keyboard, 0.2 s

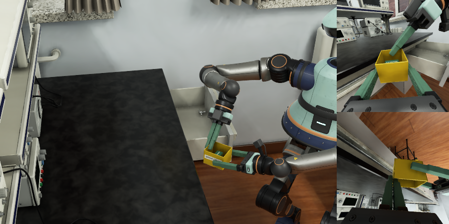R 149 1076 1431, -36 74 -56, 85 0 -53, 1. L 192 1102 1399, -83 21 52, 54 1 84, 70. Camera 1306, 0 54 84, 100 0 0

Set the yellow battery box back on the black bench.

R> x1 L> z10
